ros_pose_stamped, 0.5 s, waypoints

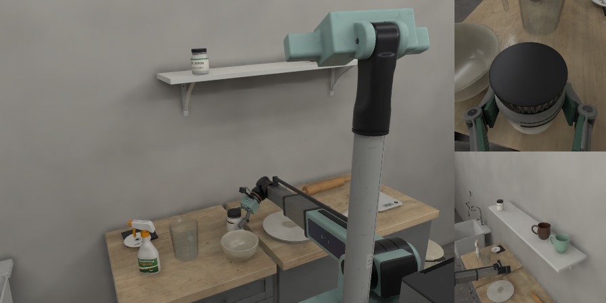R 786 68 70, -22 84 -50, 97 25 0, 69. Camera -485 629 890, 87 -37 -33, -41 -91 -5
pose: {position: {x: 0.7865, y: 0.0685, z: 0.0701}, orientation: {x: -0.529, y: -0.687, z: -0.306, w: 0.395}}
gripper: {position: 0.0689}

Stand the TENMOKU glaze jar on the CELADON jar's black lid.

pose: {position: {x: 0.7862, y: 0.0686, z: 0.0925}, orientation: {x: -0.528, y: -0.686, z: -0.307, w: 0.396}}
gripper: {position: 0.0591}
